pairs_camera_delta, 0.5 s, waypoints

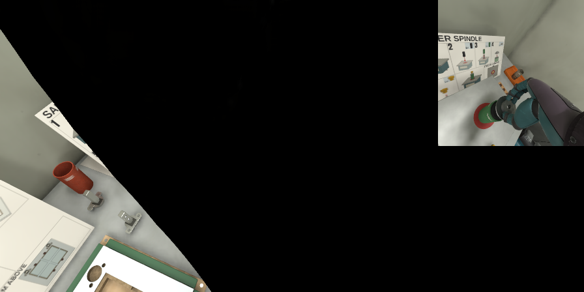R -151 -117 462, 2 61 79, -4 -79 61, 24, tips 15 27 124, 23 66 125, 6 66 125, -10 42 56, -22 42 51. Base. Camera 617, -1 -60 -80

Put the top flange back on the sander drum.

position x=-1 y=+5 z=+5 rotation rx=+0.0 ry=-0.1 rz=+0.0 grip=-15 thumb thumb_x=+2 thumb_y=+20 thumb_z=-6 index index_x=-1 index_y=-10 index_z=-3 middle middle_x=+1 middle_y=-8 middle_z=-3 ring ring_x=+0 ring_y=+0 ring_z=+0 little little_x=+1 little_y=+0 little_z=+0 | base forward=+0 left=+0 turn_left=+0.0
